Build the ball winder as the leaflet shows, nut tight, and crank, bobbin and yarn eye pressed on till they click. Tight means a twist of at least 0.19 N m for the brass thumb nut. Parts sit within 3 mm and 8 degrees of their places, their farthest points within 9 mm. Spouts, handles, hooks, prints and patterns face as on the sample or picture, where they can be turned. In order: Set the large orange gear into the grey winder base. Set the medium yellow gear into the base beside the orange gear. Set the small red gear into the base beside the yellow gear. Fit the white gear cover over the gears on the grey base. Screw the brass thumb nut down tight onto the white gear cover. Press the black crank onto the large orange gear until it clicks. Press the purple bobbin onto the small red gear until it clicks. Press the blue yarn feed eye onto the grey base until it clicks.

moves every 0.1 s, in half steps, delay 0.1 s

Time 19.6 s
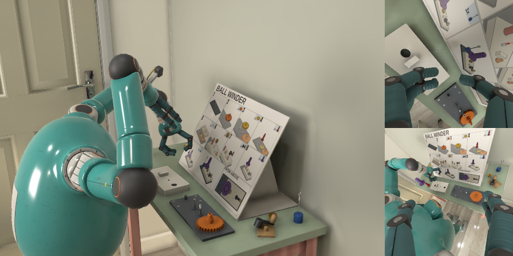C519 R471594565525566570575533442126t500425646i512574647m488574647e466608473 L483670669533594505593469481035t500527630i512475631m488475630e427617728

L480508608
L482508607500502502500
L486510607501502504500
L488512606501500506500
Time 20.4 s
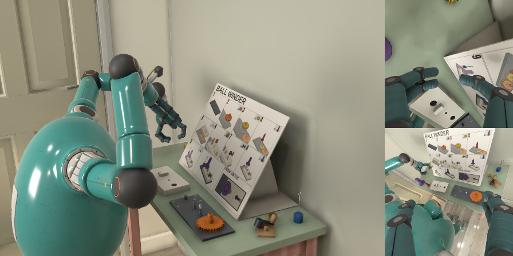C519 R471594565525567570574533442126t500425646i512574647m488574647e466608473 L476675717526597504595475479035t500527630i512475631m488475630e389611733

L504524606499502510500e508504501
L507526604500502512500
L515526601500502512500
L523534598500502514500
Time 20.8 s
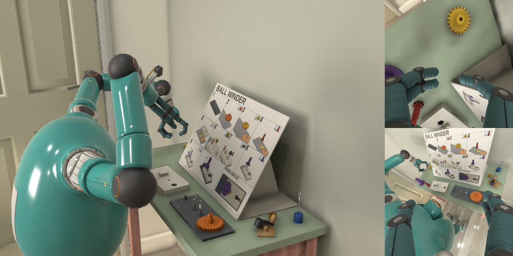C519 R471594565525567570574533442126t500425646i512574647m488574647e466608473 L478681740517598502596484477035t500527630i512475631m488475630e393614734

L536538594500502514500
L548542587500500514500
L553542568500500514500
L555538547500502514500
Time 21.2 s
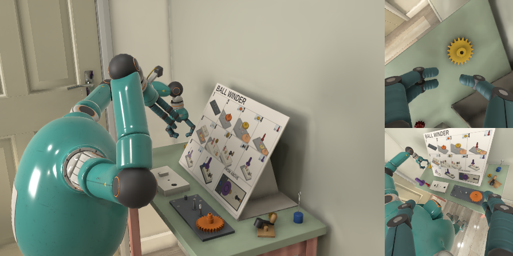C519 R471594565525567570574533442126t500425646i512574647m488574647e466608473 L487690758506600500597494477035t500527630i512475631m488475630e412624734

L548530528502502512500
L538522515501500508500
L521510507
hold
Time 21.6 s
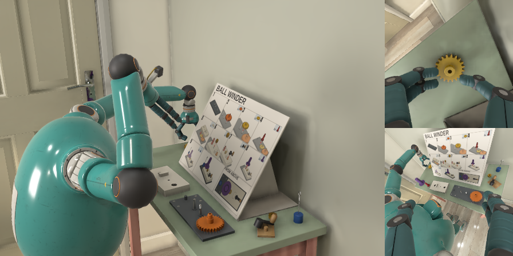C519 R471594565525567570574533442126t500425646i512574647m488574647e466608473 L494695763500600500597500476035t500527630i512475631m488475630e428630729

L500500500
hold
hold
L500504498
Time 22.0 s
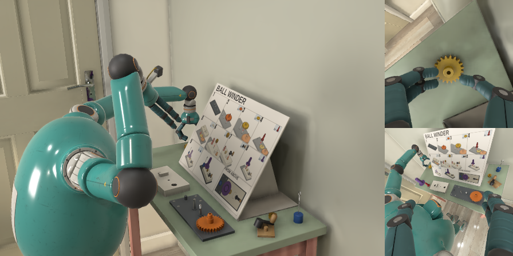C519 R471594565525567570574533442126t500425646i512574647m488574647e466608473 L494695763500600500597500476035t500527630i512475631m488475630e428630729

L499508496
L500510498
L500510500
L500512500
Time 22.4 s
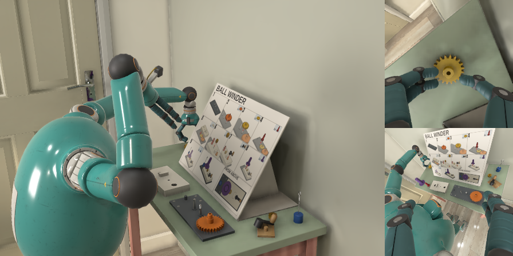C519 R471594565525567570574533442126t500425646i512574647m488574647e466608473 L494696762500600500597500476035t500527630i512475631m488475630e427630729

L500512500
L500510500
L502510500
L502512500
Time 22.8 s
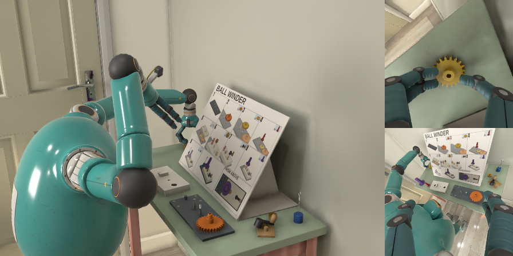C519 R471594565525567570574533442126t500425646i512574647m488574647e466608473 L494699762500600500597500476035t500527630i512475631m488475630e428632729

L500512500
L500512500
L500510500
L500510500
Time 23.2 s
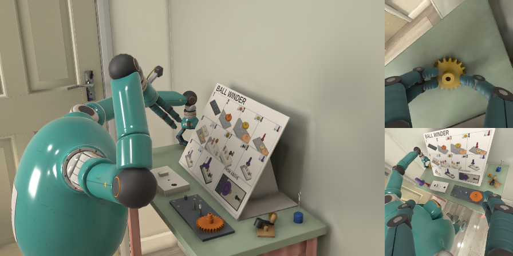C519 R471594565525567570574533442126t500425646i512574647m488574647e466608473 L495701762500600500597500476035t500527630i512475630m488475630e428633728

L500500500
Lm500500501
Li500499501
hold
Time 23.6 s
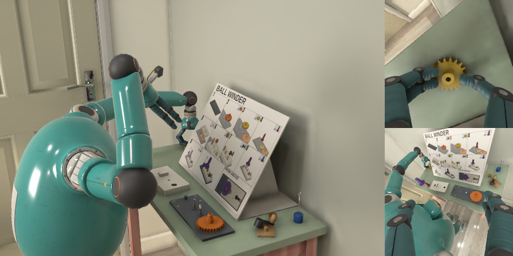C519 R471594565525567570574533442126t500425646i512574647m488574647e466608473 L495701762500600500597500476035t500527630i512475630m488475630e428633728

hold
Li500499500
Lt500495500i500505500m500505500
hold
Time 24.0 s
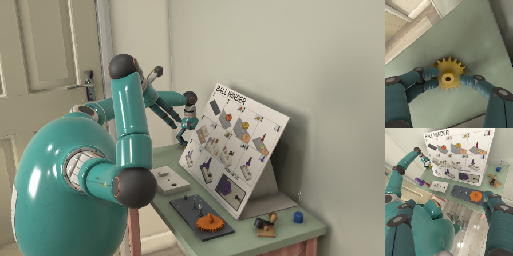C519 R471594565525567570574533442126t500425646i512574647m488574647e466608473 L495701762500600500597500476033t500526630i512475631m488476631e428633728

Lt500495500i500505500m500505500
Li500505500m500505500
Lt500498500i500505500m500505500
Lt500498500i500505500m500505500
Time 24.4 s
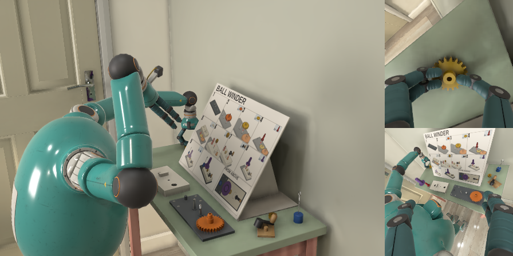C519 R471594565525567570574533442126t500425646i512574647m488574647e466608473 L495701762500600500597500476022t500521630i512482631m488482631e428633728

Lt500497500i500505500m500505500
Lt500496500i500505500m500505500
Lt500501500i500501500m500505500
L498502500t500500499m500500499
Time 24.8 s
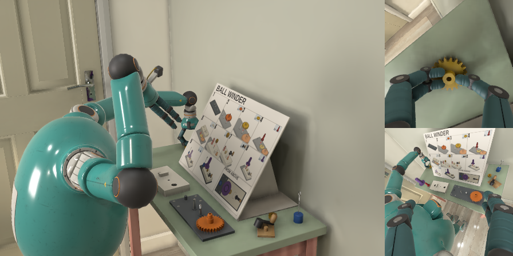C519 R471594565525567570574533442126t500425646i512574647m488574647e466608473 L495701762500600500597500476016t500519630i512486631m488487631e428633728

Lt500497498i500503499m500501499
Lt500494497i500504498m500502498
hold
Li500504498m500504498
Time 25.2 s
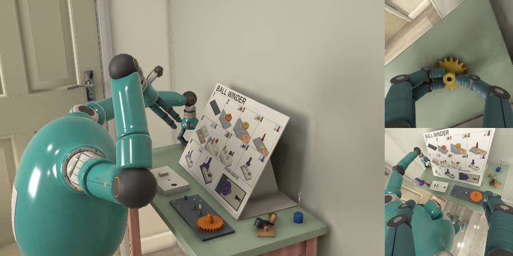C519 R471594565525567570574533442126t500425646i512574647m488574647e466608473 L494701762500600500597500476015t500519629i512486631m488487630e428633729

L502500500t500495498
hold
Li500505498
L498498500
L492488501
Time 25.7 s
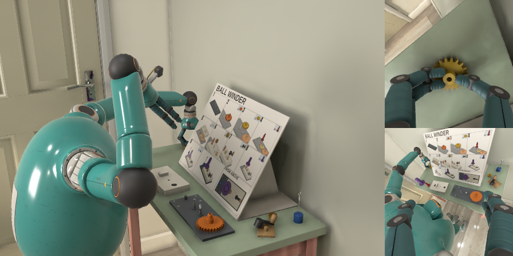C519 R471594565525567570574533442126t500425646i512574647m488574647e466608473 L494701762500600500597500476015t500519629i512486631m488487630e428633729

L484474500t500495498
L471456496
L458444487
L452432472t500494498m500505498
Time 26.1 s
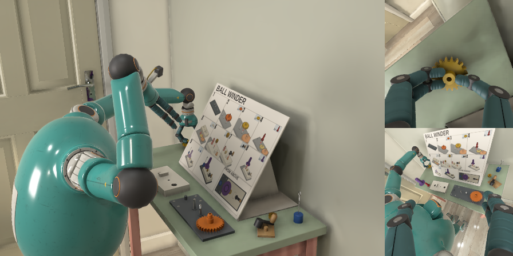C519 R471594565525567570574533442126t500425646i512574647m488574647e466608473 L491696762500600500597500476015t500519629i512486631m488487630e423630731

L451426452
L463428430498502500500i500506497
L473436417498502502500m500506497
L486446407
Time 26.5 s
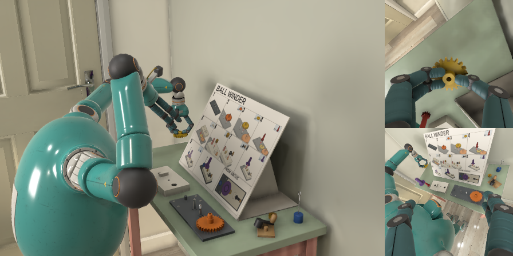C519 R471594565525567570574533442126t500425646i512574647m488574647e466608473 L481679750500600500597500475015t500518629i512486631m488487631e406618734

L493454400
L498464395498502500500
L504468395
L508474394
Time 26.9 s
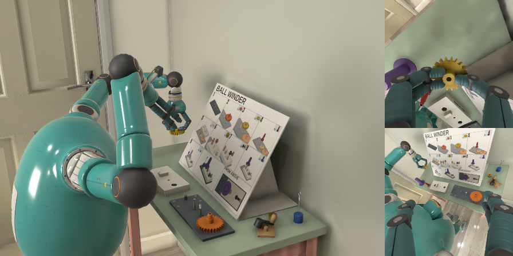C519 R471594565525567570574533442126t500425646i512574647m488574647e466608473 L479671731500600501597500475015t500518629i512486631m488487631e404615734

L512478392
L514484391498502502500e545494490
L514486393
L516488393
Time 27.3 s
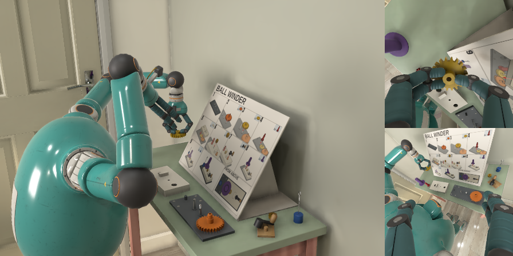C519 R471594565525567570574533442126t500425646i512574647m488574647e466608473 L481666708500600501597500474015t500518629i512486631m488487631e411614733

L518494391
L520496391
L520498391
L520502392500502500500
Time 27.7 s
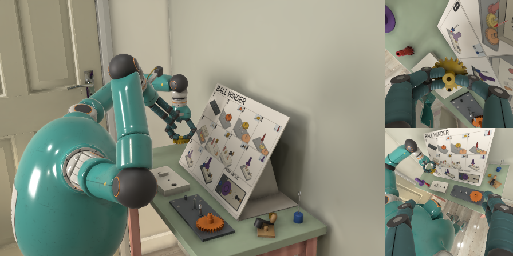C519 R471594565525567570574533442126t500425646i512574647m488574647e466608473 L485664681500600500597501474015t500518629i512486631m488487631e429615726

L520504392e579498453
L522506392
L522510392
L523514394498502500500
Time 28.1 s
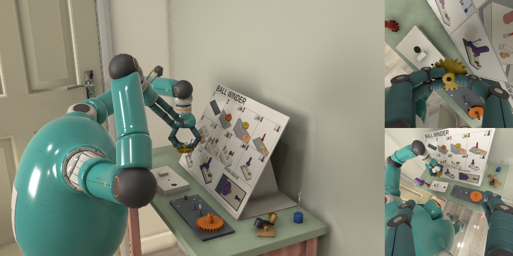C519 R471594565525567570574533442126t500425646i512574647m488574647e466608473 L490665658499600501596501473015t500518629i512486631m488487631e447615715

L523516394
L523520394
L523524394
L521528396
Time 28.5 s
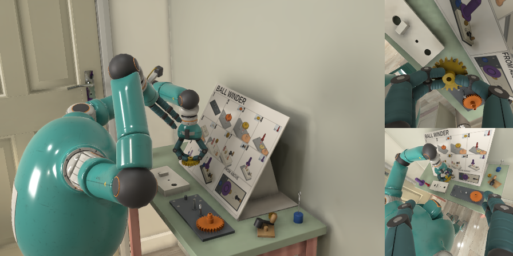C519 R471594565525567570574533442126t500425646i512574647m488574647e466608473 L494668638499600500596501472015t500518629i512486631m488487631e458617703

L519532399
L519540401500502500500
L516544405i500507496m500507496
L513546418
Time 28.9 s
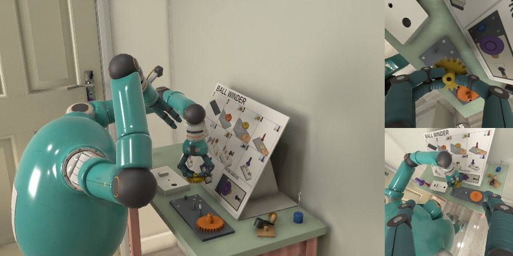C519 R471594565525567570574533442126t500425646i512574647m488574647e466608473 L499677613499600501596502471015t500518629i512486631m488487631e471622679

L509544432
L506538453
L502528469
L500514486
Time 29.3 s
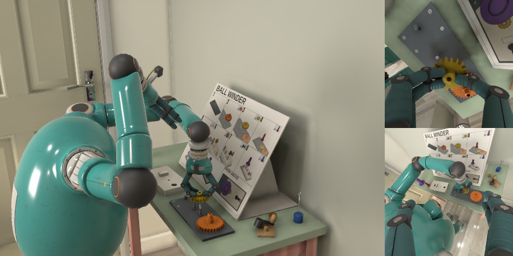C519 R471594565525567570574533442126t500425646i512574647m488574647e466608473 L501685600499600501596501471015t500518629i512486631m488487631e474626669

L499504496
hold
hold
hold
L500504500500494502500
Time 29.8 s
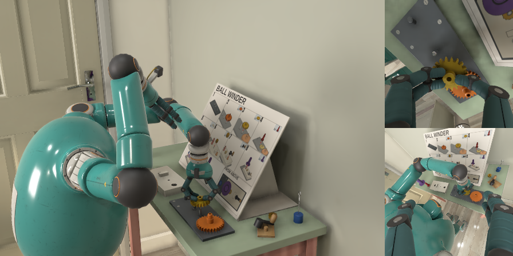C519 R471594565525567570574533442126t500425646i512574647m488574647e466608473 L501686599499600501596501471015t500518629i512486631m488487631e474626669

L500508500501490504500
L500510500
L500510500
L500512500
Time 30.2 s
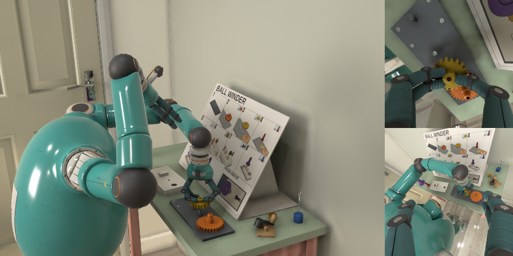C519 R471594565525567570574533442126t500425646i512574647m488574647e466608473 L501688599497600501597503476015t500518629i512486631m488487631e474627668

L500512500
L500512502
L502510502t500496499i500506496m500506497
L500510500t500497500i500505497m500505497
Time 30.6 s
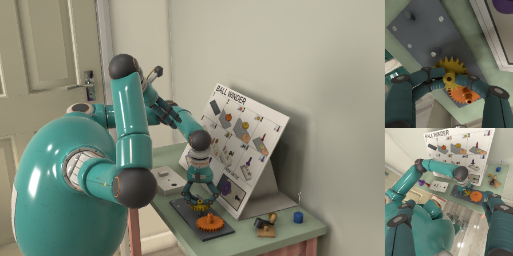C519 R471594565525567570574533442126t500425646i512574647m488574647e466608473 L501691599497600501597503475015t500518629i512486631m488487631e474629668

L500510502i500506497
L500510502i500505497
L502510502
L502512502t500495498
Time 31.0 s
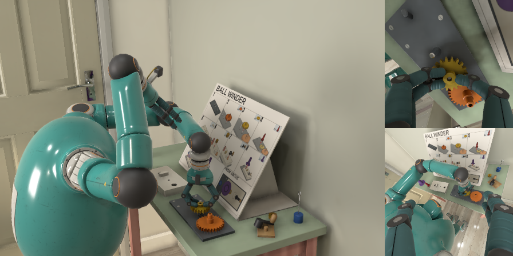C519 R471594565525567570574533442126t500425646i512574647m488574647e466608473 L500693599497600501597503475015t500519630i512486631m488487630e474630668

L502512502i500506497m500506497
L500512502t500494497i500507496
L500512502t500494498
L502512502
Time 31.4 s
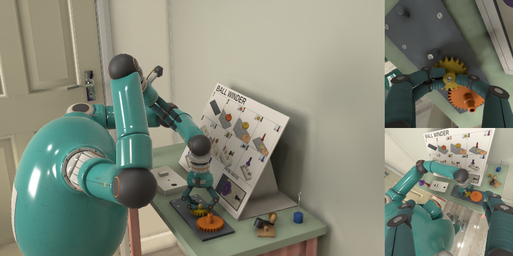C519 R471594565525567570574533442126t500425646i512574647m488574647e466608473 L500695599498600501597503475015t500518630i512486631m488487631e474631668

L502510502
L502510502
L502512502
L502512502
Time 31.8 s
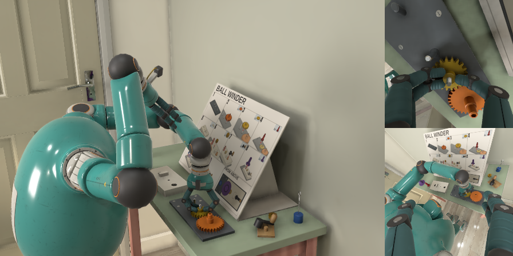C519 R471594565525567570574533442126t500425646i512574647m488574647e466608473 L500698599497600501597503475015t500518630i512486631m488487631e474633668

L502510502
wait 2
Lt500495499m500507496
L500506502t500498499i500503498m500503498
Lt500501500i500500501m500500501
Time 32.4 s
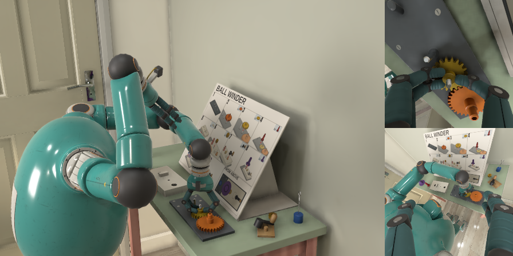C519 R471594565525567570574533442126t500425646i512574647m488574647e466608473 L501698599498600500597502475015t500518629i512486631m488487631e474633668

Lt500502500i500498500m500498500
L500504502t500503500i500497500m500497500
Lt500504500i500495500m500495500
L500498502t500509502i500490500m500489500
L500482500t500509503i500489501m500489501
